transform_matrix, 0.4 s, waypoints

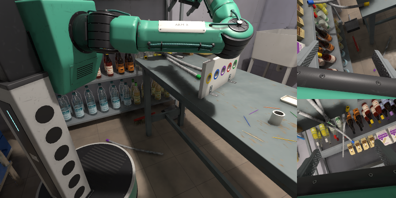R 588 -343 1139, 45 66 -61, -70 68 21, 110. L 560 344 1150, 58 -45 -68, -81 -43 -40, 110. Camera -357 -623 1148, 77 40 -50, 44 -90 -3
right matrix: -0.552 -0.704 0.447 0.588 -0.332 0.677 0.657 -0.343 -0.765 0.214 -0.608 1.139; gripper: 0.110
left matrix: 0.112 -0.807 0.581 0.560 -0.780 -0.433 -0.452 0.344 0.616 -0.402 -0.678 1.150; gripper: 0.110

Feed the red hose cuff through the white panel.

right matrix: -0.619 -0.705 0.346 0.602 -0.500 0.694 0.518 -0.355 -0.605 0.148 -0.782 1.101
left matrix: 0.111 -0.806 0.582 0.560 -0.780 -0.433 -0.452 0.344 0.616 -0.404 -0.676 1.151
